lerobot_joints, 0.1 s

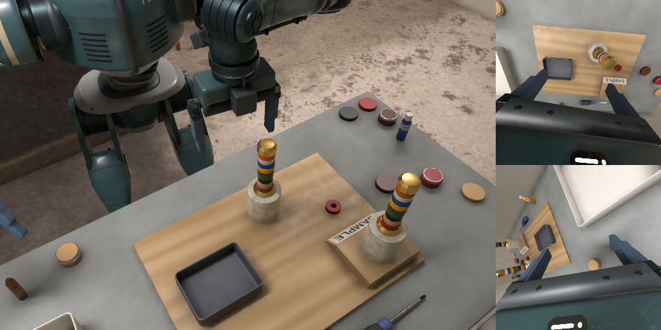R joints 36 86 -32 119 -86 54 -138, 457 -319 191, 53 39 -76, -7 -87 -49, 110. L joints 111 25 -87 83 -73 104 -119, 479 98 310, 0 0 -100, 0 100 0, 110. Torso joints 363. Base. Camera 932 -81 784, -60 27 -75, 40 92 0
{"right_j1.pos": 35.6, "right_j2.pos": 86.4, "right_j3.pos": -31.7, "right_j4.pos": 119.2, "right_j5.pos": -86.3, "right_j6.pos": 54.1, "right_j7.pos": -137.7, "right_grip.pos": 100, "left_j1.pos": 110.6, "left_j2.pos": 25.0, "left_j3.pos": -86.8, "left_j4.pos": 83.0, "left_j5.pos": -72.5, "left_j6.pos": 103.8, "left_j7.pos": -119.3, "left_grip.pos": 100, "t1.pos": 362.8, "forward.pos": 0.0, "left.pos": 0.0, "turn_left.pos": 0.0}

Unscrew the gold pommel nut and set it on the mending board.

{"right_j1.pos": 44.5, "right_j2.pos": 78.6, "right_j3.pos": -40.7, "right_j4.pos": 120.0, "right_j5.pos": -91.5, "right_j6.pos": 51.2, "right_j7.pos": -137.3, "right_grip.pos": 100, "left_j1.pos": 110.5, "left_j2.pos": 25.1, "left_j3.pos": -86.8, "left_j4.pos": 83.2, "left_j5.pos": -72.5, "left_j6.pos": 103.7, "left_j7.pos": -119.2, "left_grip.pos": 100, "t1.pos": 363.4, "forward.pos": -0.1, "left.pos": 0.0, "turn_left.pos": 0.0}
